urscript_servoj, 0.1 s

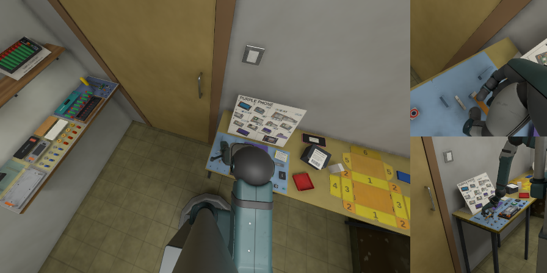R joints -96 65 103 -22 -1, -9 533 23, 2 -5 -100, -12 99 -5, 5, tips 18 32 107, 18 61 108, 6 43 74. Torso joints 802. Base. Head 100 66. Camera -71 232 908, -7 40 -91, 98 18 0
servoj([-1.6725, 1.1268, 1.8008, -0.3830, -0.0194])
rq_move(241)
set_thumb([0.018, 0.032, 0.107])
set_index([0.018, 0.061, 0.108])
set_middle([0.006, 0.043, 0.074])
set_torso([0.802])
set_base([0.000, 0.000, 0.0000])
set_head([1.7522, 1.1508])

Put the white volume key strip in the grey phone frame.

servoj([-1.6895, 1.1457, 1.7741, -0.3756, -0.0206])
rq_move(240)
set_thumb([0.018, 0.031, 0.107])
set_middle([0.006, 0.044, 0.073])
set_base([0.000, 0.000, -0.0001])
set_head([1.7492, 1.1500])
